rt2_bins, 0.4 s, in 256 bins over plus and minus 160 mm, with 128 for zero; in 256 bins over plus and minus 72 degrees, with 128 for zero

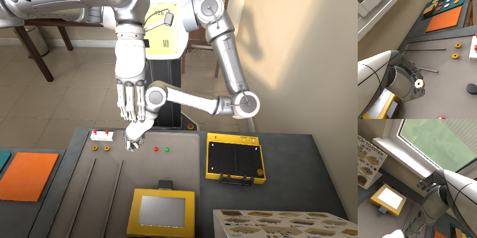R 561 37 443, 0 0 -100, 100 0 0, 104, tips 9 -10 133, 25 112 135, 7 113 135, -11 113 131. L 492 -35 123, 0 0 -100, -74 67 0, 16, tips 16 -33 134, 26 -66 135, 6 -66 135, -11 -47 60. Base. Camera 949 150 836, -64 -3 -77, -4 100 0

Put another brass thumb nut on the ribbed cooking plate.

0 128 128 128 128 128 128 0 128 128 128 128 128 128 128 128 128 128 128 128 139 170 128 128 128 157 251 128 129 128 128 128 128 128 128 128 128 128 128 128 128 128
